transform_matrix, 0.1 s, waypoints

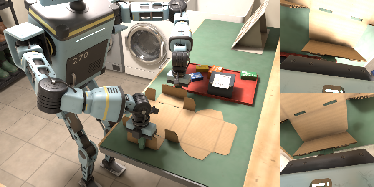R 558 -155 841, 1 -3 -100, 99 17 0, 0. L 483 229 838, -1 1 -100, -98 -20 1, 0. Base. Camera 1069 -722 1662, -54 60 -59, 77 63 -5
right matrix: -0.170 0.985 0.005 0.558 0.985 0.170 -0.027 -0.155 -0.028 0.000 -1.000 0.841; gripper: 0.000
left matrix: 0.196 -0.980 -0.011 0.483 -0.980 -0.196 0.010 0.229 -0.012 0.009 -1.000 0.838; gripper: 0.000
base: 0.000 0.000 0.000

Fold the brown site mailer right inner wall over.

right matrix: -0.184 0.983 -0.003 0.555 0.983 0.184 -0.006 -0.143 -0.005 -0.004 -1.000 0.843
left matrix: 0.201 -0.980 -0.009 0.485 -0.980 -0.201 -0.005 0.225 0.003 0.009 -1.000 0.837
base: 0.000 0.000 0.001
